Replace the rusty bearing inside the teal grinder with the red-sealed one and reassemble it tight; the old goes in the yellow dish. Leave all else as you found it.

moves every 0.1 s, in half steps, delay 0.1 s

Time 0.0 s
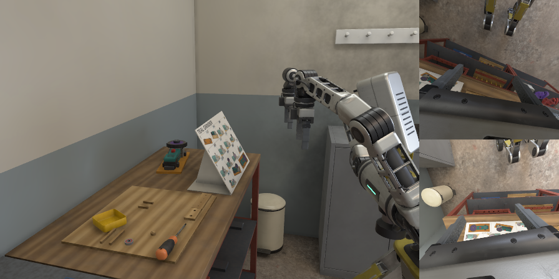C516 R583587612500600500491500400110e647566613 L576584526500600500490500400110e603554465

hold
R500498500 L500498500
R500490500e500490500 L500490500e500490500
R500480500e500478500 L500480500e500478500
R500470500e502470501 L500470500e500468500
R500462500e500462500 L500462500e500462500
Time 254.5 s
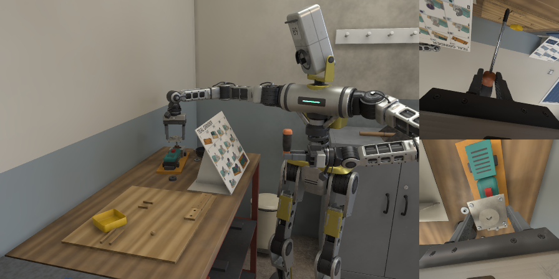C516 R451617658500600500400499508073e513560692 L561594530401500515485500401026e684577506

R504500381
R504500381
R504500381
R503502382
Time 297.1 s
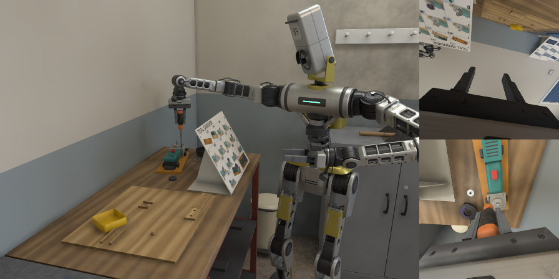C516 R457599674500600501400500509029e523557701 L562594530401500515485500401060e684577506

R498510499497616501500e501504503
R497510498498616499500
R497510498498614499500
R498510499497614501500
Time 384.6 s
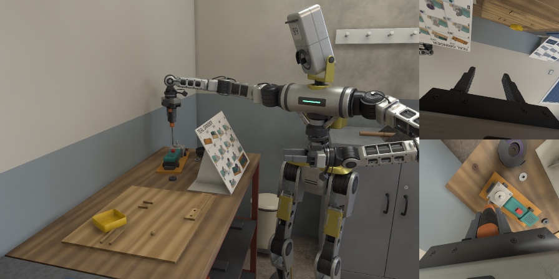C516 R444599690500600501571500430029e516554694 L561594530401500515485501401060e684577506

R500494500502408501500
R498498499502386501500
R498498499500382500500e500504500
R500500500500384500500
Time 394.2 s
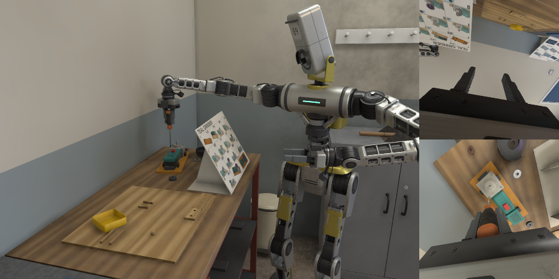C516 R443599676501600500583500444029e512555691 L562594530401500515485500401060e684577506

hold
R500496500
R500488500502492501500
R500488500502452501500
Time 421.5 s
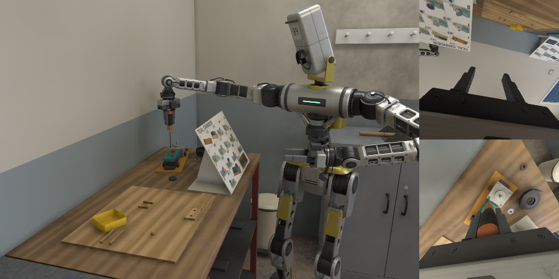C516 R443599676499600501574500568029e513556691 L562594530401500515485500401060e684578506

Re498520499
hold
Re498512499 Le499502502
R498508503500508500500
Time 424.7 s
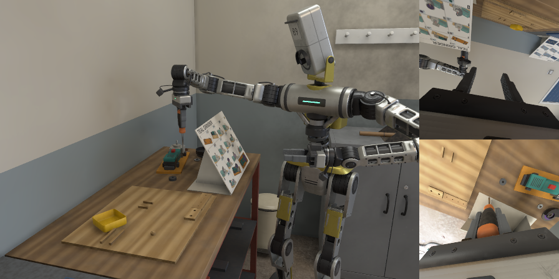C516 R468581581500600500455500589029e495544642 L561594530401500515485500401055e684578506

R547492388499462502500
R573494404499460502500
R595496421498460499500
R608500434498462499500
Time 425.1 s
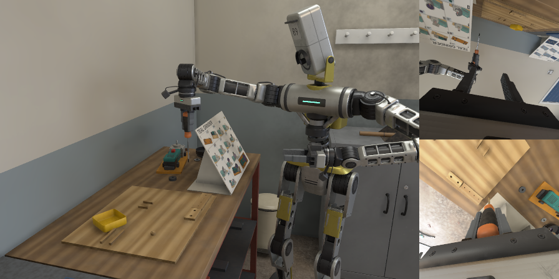C516 R478579560499600500434499575029e497542628 L561594530401500515485501401055e684578506

R612500442500462500500e514488457
R616500444500462500500
R617498445500462500500
R617500445501462498500
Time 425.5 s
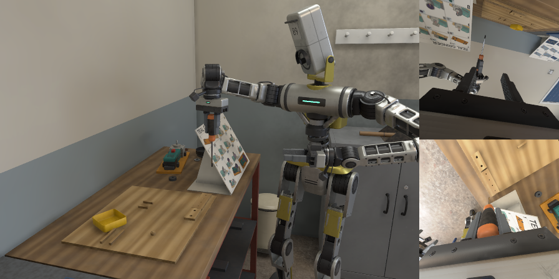C516 R502579547499600500415499553029e500540617 L561594530401500515485500401055e684578506

R616504447499462497500
R615518456498462499500
R615532468500464500500
R615540475500476500500
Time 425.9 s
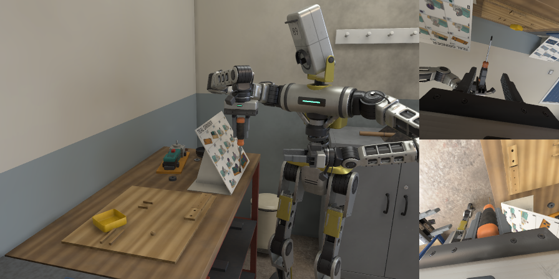C516 R531582535499600499403499523029e508540601 L561594530401500515485501401055e684578506

R617542479
R609534483498498499500
R596520484
R574508489
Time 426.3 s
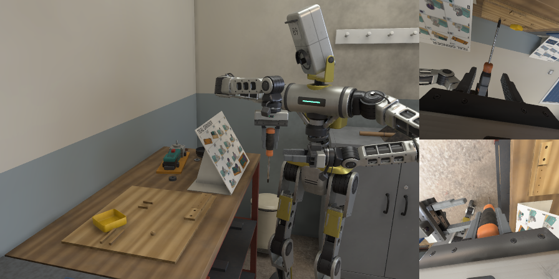C516 R552589531499600499401499515029e514542592 L561594530401500515485501401055e684578506

R550502492
R527500496
hold
hold
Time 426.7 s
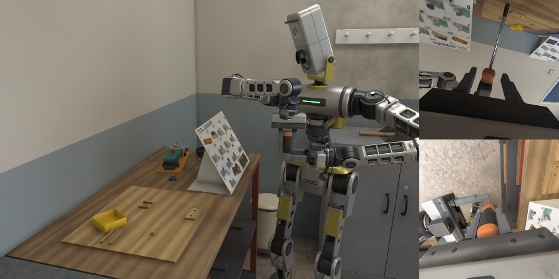C516 R564591530500600499401500515029e520542587 L561594530401500515485500401055e684578506

hold
hold
L500500500500500500460
L500500500500500500460
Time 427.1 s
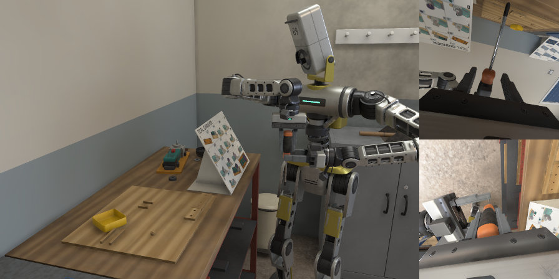C516 R564591530500600499401500515029e520542587 L561594530401500515485500401054e684578506

L500500500500500500460
hold
hold
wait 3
R501500503502498501526
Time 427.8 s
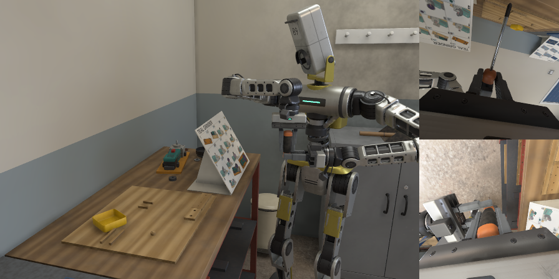C516 R564591529500600499401500515029e520542587 L561594530401500515485500401027e684578506

hold
R500500500500500500500
hold
R500486500
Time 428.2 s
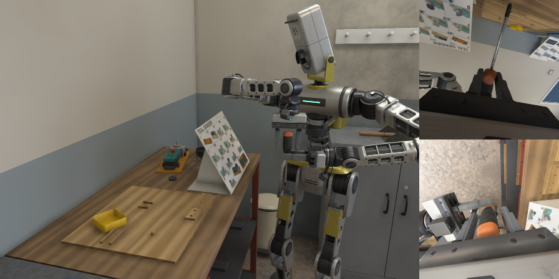C516 R564591530499600499401500515055e520542587 L561594530401500515485501401027e684578506

R500462500
R500434500
R500408500
R493414514500504500500
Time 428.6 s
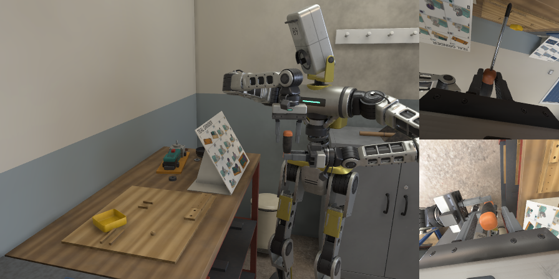C516 R564577530500600499401500515055e522536587 L561594530401500515485500401027e684578506

R481444540500510500500
R462476568501516498500e454482556
R447492595501524498500
R432498604502528501500
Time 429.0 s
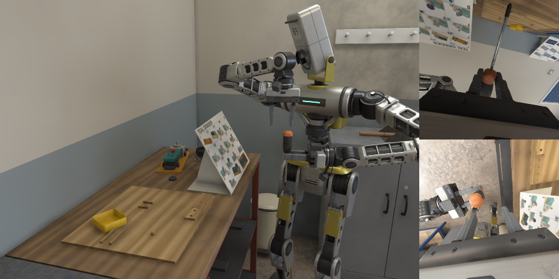C516 R557570543500600499404500527055e513531599 L561594530401500515485501401027e684578506

R419500598502530501500
R408502585501530498500e447498614
R396502575501528498500e459500614
R388500568502528501500e467512605
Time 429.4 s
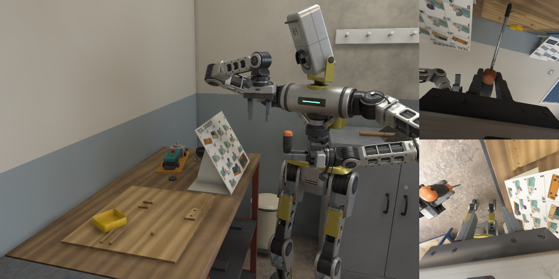C516 R537570562500600499412501547055e501532623 L561594530401500515485500401027e684578506

R389502563502528501500
R387502562502528501500
R387502562503528499500
R387500562502530501500
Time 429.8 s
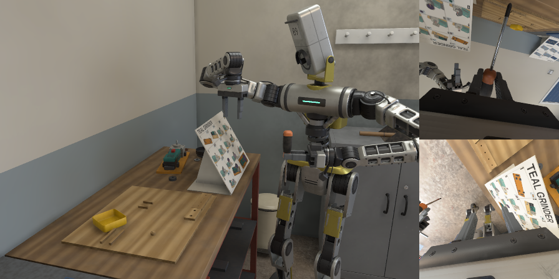C516 R513570575500600499423500564055e496538642 L561594530401500515485500401027e684578506

R389502563500528500500
R389502563500528500500
R389502563502528501500e505516551
R392512566502528501500e507514548
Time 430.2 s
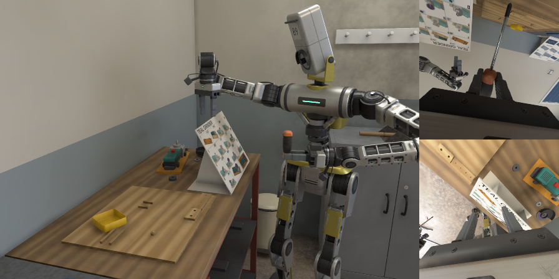C516 R489570589501600499439501579055e497543656 L561594530401500515485500401027e684578506

R401530571501530503500
R421550580501530503500
R446564589502530501500
R474568598500530500500
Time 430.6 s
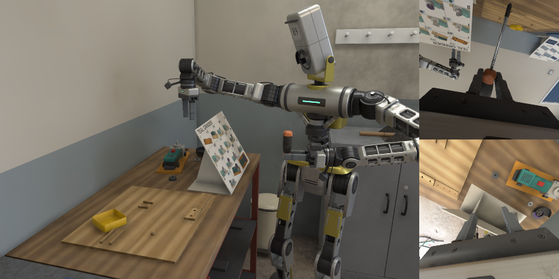C516 R472580606500600500458500591055e499549668 L561594530401500515485501401027e684578506

R498566604500528500500
R512564609502528501500
R517564609502528501500
R515564608500528500500
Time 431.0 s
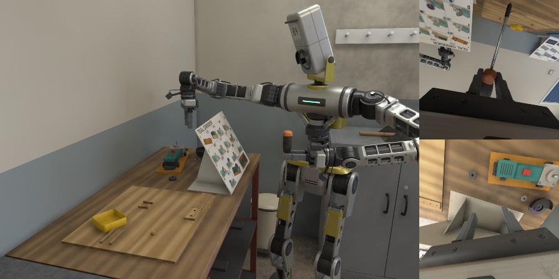C516 R473594629500600500478500598055e510559688 L561594530401500515485500401027e684578506

R515562608500528500500
R517564609500528500500e579534566
R520566609500528500500e583532559
R522568605500528500500e582528549
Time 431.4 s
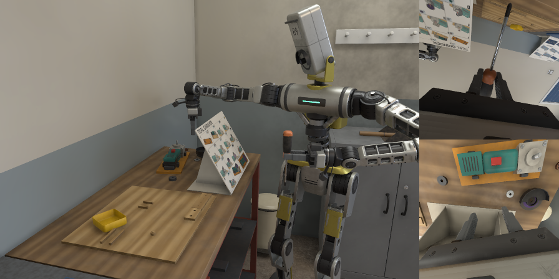C516 R476607650500600500497500600055e523564700 L561594530401500515485501401027e684578506

R527570601503530499500e581522541
R531570592500528500500
R534568580500524500500
R530558563500520500500
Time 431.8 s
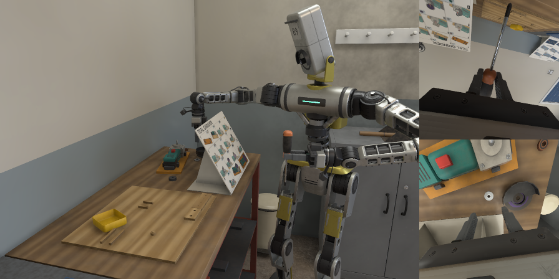C516 R482622671500600500518500598055e540569710 L561594530401500515485500401027e684578506

R524542544502514501500e541510510
R515526524502508501500e526512505
R506510509500504500500
hold
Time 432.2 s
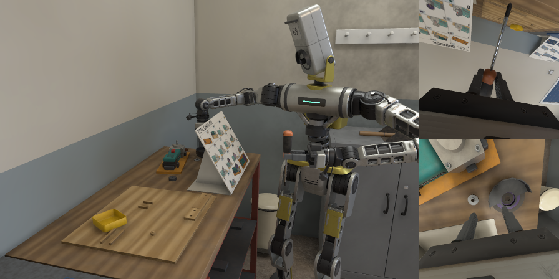C516 R486630679500600500527500596055e550571713 L561594530401500515485501401027e684578506

hold
R499516502501498498467
R499532502
R499544502
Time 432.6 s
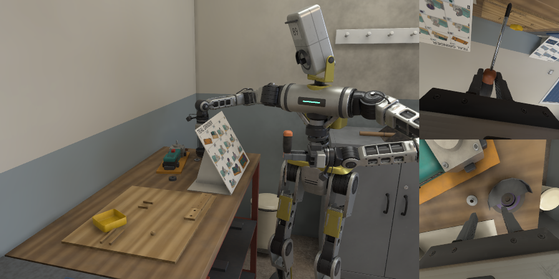C516 R486633680501600500527500596023e550571712 L561594530401500515485501401027e684578506

R500548500
R500542500e499514497
R500530500e499512497
R500516500
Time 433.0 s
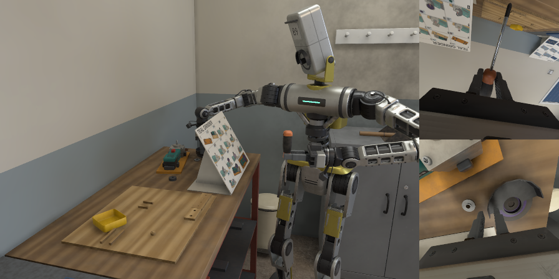C516 R486642680501600500526500596022e549573712 L561594530401500515485500401027e684578506

hold
hold
hold
R500500500500500500478
hold
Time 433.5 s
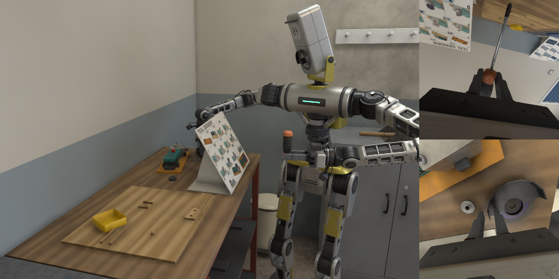C516 R486643680500600500526500596022e549573712 L561594530401500515485500401027e684578506

hold
hold
R500490500
R500474500
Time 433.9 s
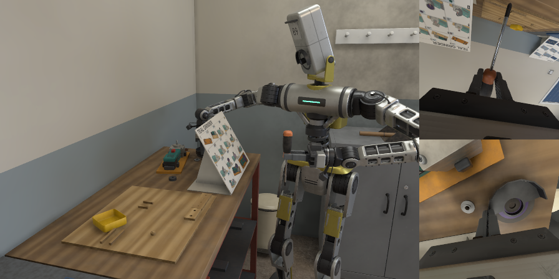C516 R486642680501600500526500596002e549573712 L561594530401500515485500401027e684578506

R500452500
R500430500e507488504
R496414499e499488502
R484404499e488488500
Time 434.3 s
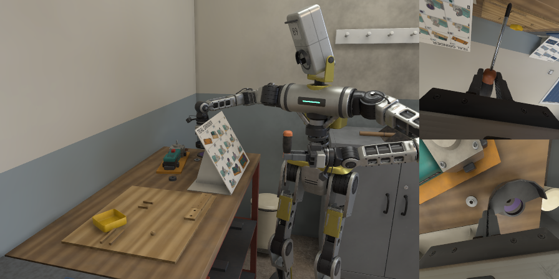C516 R486628680500600500527500596002e550570712 L561594530401500515485501401027e684578506

R475418498500478500500e474486495
R471450500500440500500e473488494
R468476501500414500500e469486492
R465488499501408498500e468486491
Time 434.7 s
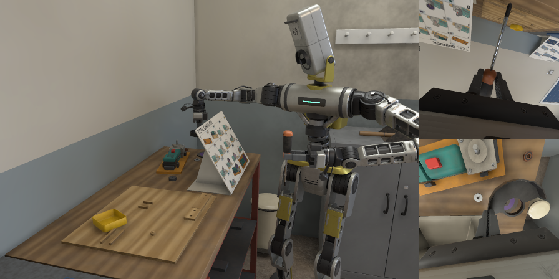C516 R481616679500600500498500600002e546568712 L561594530401500515485501401027e684578506

R461494498502406501500e463488487
R458498499502404501500e466492487
R455498499500406500500e462492485
R455500499500406500500e463492483
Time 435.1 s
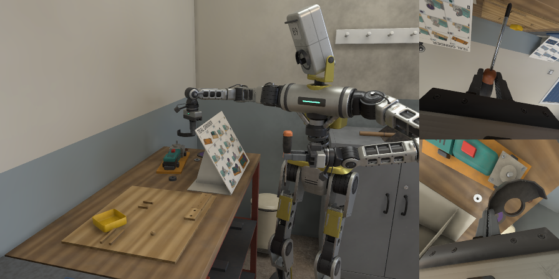C516 R471615679501600500427500569002e536565708 L561594530401500515485500401027e684578506

R460508500502416501500
R469524499502438501500
R483536501500464500500
R493540500499486502500
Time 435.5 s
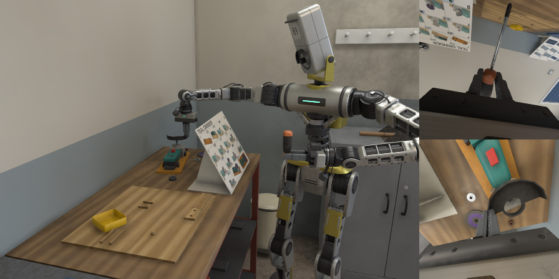C516 R464620679501600501404501528002e531564705 L561594530401500515485500401027e684578506

R499532502
hold
R500502500
hold
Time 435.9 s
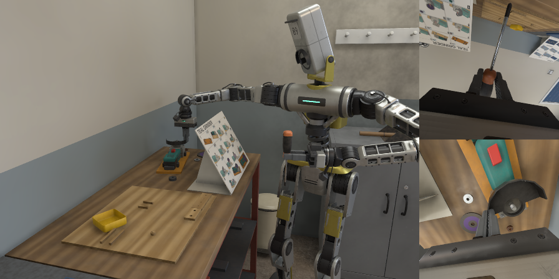C516 R464624679500600500404500527002e531564705 L561594530401500515485500401027e684578506

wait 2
R502500497501498503500
R502504497
R501508498
R500510500
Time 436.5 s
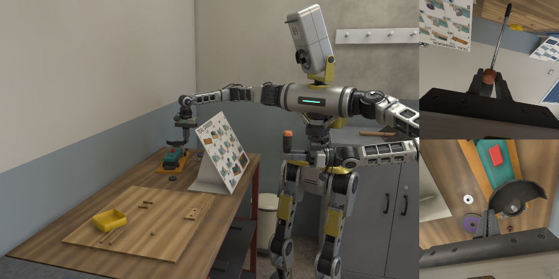C516 R464625679499600501403499526002e531564706 L561594530401500515485500401027e684578506

R500510500
R500512500e498508499
R500516500
R499500502
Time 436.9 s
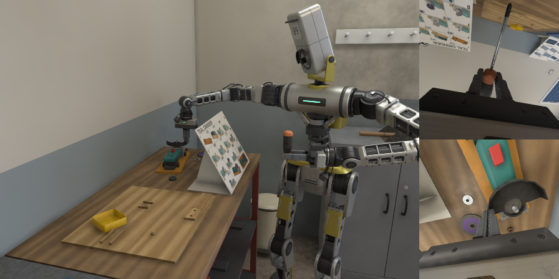C516 R464627678498600501404498526002e531565706 L562594530401500515485501401027e684578506

hold
hold
R501496498
hold
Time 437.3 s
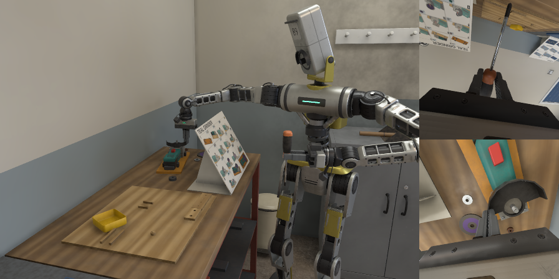C516 R464626679499600501403499526002e531565706 L561594530401500515485501401027e684578506

hold
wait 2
R500500500500502500500
R500506500
R500510500500500500500
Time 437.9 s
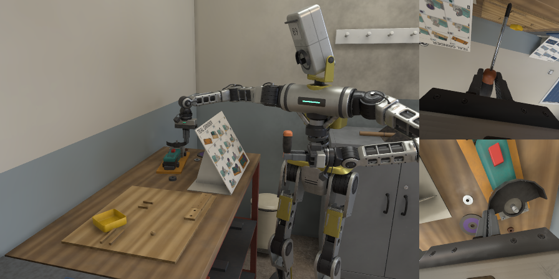C516 R464626678499600501404499527002e531565706 L561594530401500515485500401027e684578506

R500510500
R500508500
R500506500
hold
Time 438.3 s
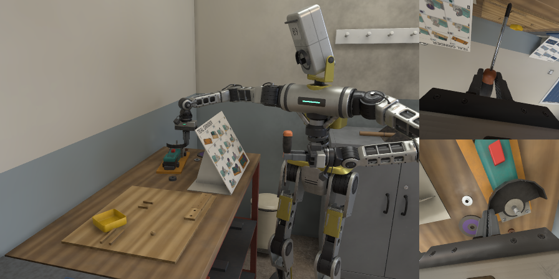C516 R464629678500600501404499527002e531565705 L561594530401500515485500401027e684578506

hold
R500502500500500500540
R500502500500500500540
R500500500500500500530
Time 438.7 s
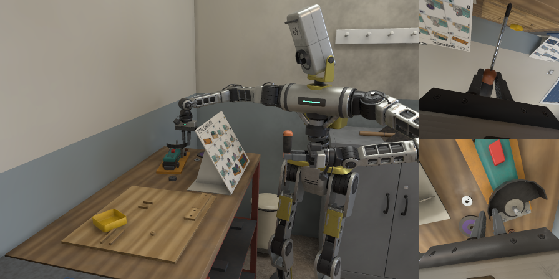C516 R464629678499600501404499527042e531565705 L561594530401500515485500401027e684578506

hold
R500496500
R500478500
R503460499500498500500
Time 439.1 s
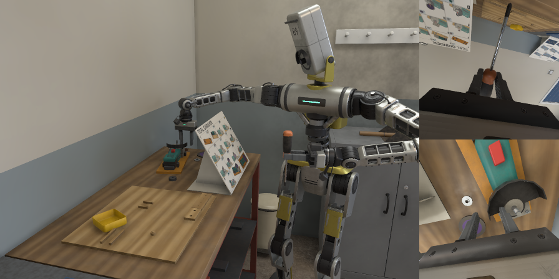C516 R464628678499600501404499527046e531565705 L561594530401500515485500401027e684578506

R515456491500488500500
R532466480500474500500
R554490466501454498500
R566516457499434497500e535504516
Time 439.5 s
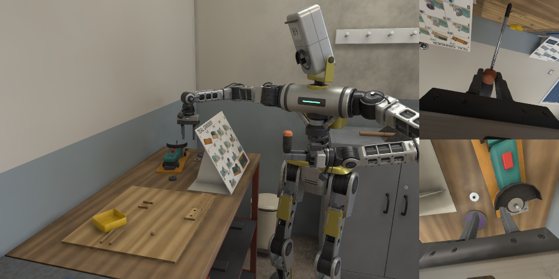C516 R471620674499600501400499507046e535563708 L561594530401500515485500401027e684578506

R552544467499430497500e522506510
R528564483498438499500e509504504
R511562495498454499500
R502544497498470499500
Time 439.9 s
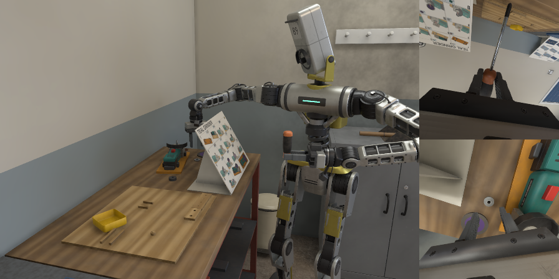C516 R478632670500600500407500463046e538564709 L561594530401500515485500401027e684577506

R500524500500484500500
hold
hold
R500500500
R500504500
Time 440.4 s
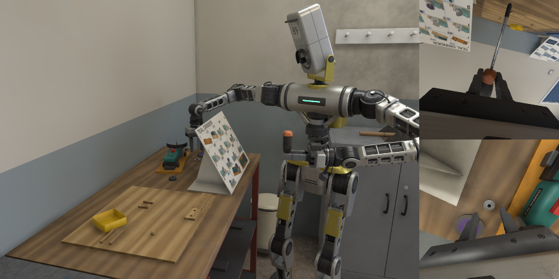C516 R478635670500600500410500456046e537564709 L561594530401500515485500401027e684577506

R500516500
R500530500
R499544502
R499550502e487506494
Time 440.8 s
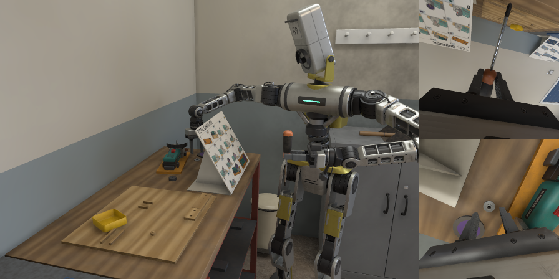C516 R478638669500600500410500456046e536564708 L561594530401500515485500401027e684577506

R500542500e492512495
R500530500e495508497
R500516500e497502498
Re500500500
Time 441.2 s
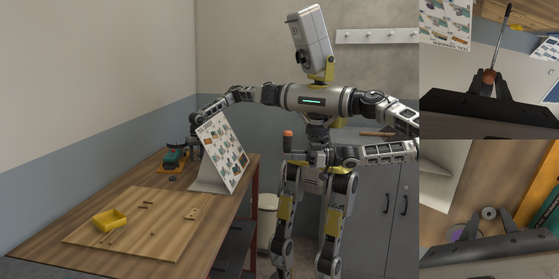C516 R478648670500600500410500456046e534565707 L561594530401500515485500401027e684578506

hold
hold
R500500500500500500460
R500500500500500500460
